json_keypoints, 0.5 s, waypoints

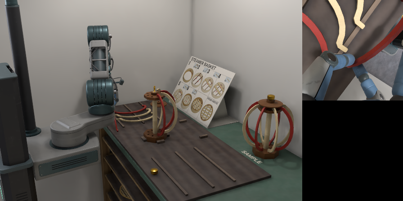R 374 337 61, -6 -27 -96, -98 21 0, 2, tips 0 -8 157, 123 0 139, 0 13 157, -124 0 139. Base. Camera -287 -1317 753, 45 82 -35, 87 -49 -2
{"arm": {"points": [381.7, 369.4, 175.8, 385.2, 334.5, 60.5, 363.4, 339.2, 60.6], "thumb": [0.0, -7.9, 157.4], "index": [123.2, 0.0, 138.9], "middle": [0.0, 13.4, 157.3], "ring": [-123.5, 0.0, 138.6]}, "base": [0.0, 0.0, 0.000]}

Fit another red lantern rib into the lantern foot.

{"arm": {"points": [382.1, 364.1, 186.6, 385.2, 332.8, 70.4, 365.7, 337.2, 70.4], "thumb": [0.0, -2.2, 154.3], "index": [109.8, 0.0, 149.4], "middle": [0.0, 3.5, 152.5], "ring": [-110.1, 0.0, 149.2]}}
